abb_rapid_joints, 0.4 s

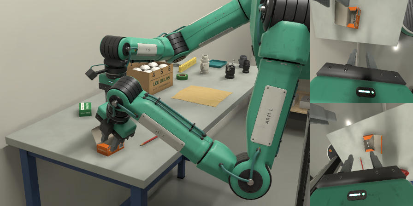R joints 58 2 -69 84 -125 102 9, 547 95 148, 0 1 -100, 88 -47 -1, 53. L joints 7 14 -1 116 35 -98 -105, 534 233 108, 33 -36 -87, -79 40 -47, 30. Torso joints 784. Base. Camera 211 1255 631, 17 -92 -35, -98 -18 0
T_ROB_R: MoveAbsJ [58.0,2.3,-69.3,83.8,-124.7,102.4,9.4], vmax, fine, tool0;
T_ROB_R: g_MoveTo 53.1;
T_ROB_L: MoveAbsJ [7.4,14.2,-0.9,115.8,35.2,-97.8,-104.9], vmax, fine, tool0;
T_ROB_L: g_MoveTo 30.0;
Set_torso [783.5];
Set_base [0.0,0.0,0.0];

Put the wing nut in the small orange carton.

T_ROB_R: MoveAbsJ [58.5,2.2,-69.7,83.8,-123.7,102.7,9.9], vmax, fine, tool0;
T_ROB_R: g_MoveTo 59.7;
T_ROB_L: MoveAbsJ [7.3,14.2,-0.9,115.7,35.1,-97.7,-104.9], vmax, fine, tool0;
Set_base [0.1,-0.1,0.0];
